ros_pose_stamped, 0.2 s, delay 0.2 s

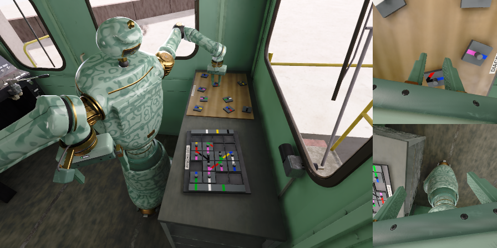R 363 -340 251, 0 1 -100, -64 -77 -1, 110. L 290 505 69, 2 -1 -100, -98 -20 -1, 30. Base. Camera 707 -410 662, -43 58 -69, 83 56 -5
right_pose: {position: {x: 0.3631, y: -0.3403, z: 0.2509}, orientation: {x: -0.940, y: 0.340, z: 0.003, w: 0.005}}
right_gripper: {position: 0.1100}
left_pose: {position: {x: 0.2897, y: 0.5054, z: 0.0687}, orientation: {x: -0.774, y: 0.633, z: -0.010, w: 0.000}}
left_gripper: {position: 0.0300}
base: {forward: 0.0000, left: 0.0000, turn_left: 0.000}

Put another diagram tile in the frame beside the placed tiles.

right_pose: {position: {x: 0.3632, y: -0.3403, z: 0.2506}, orientation: {x: -0.940, y: 0.340, z: 0.003, w: 0.004}}
left_pose: {position: {x: 0.2598, y: 0.5745, z: 0.0573}, orientation: {x: -0.766, y: 0.643, z: -0.005, w: 0.004}}
base: {forward: 0.0000, left: 0.0002, turn_left: 0.000}
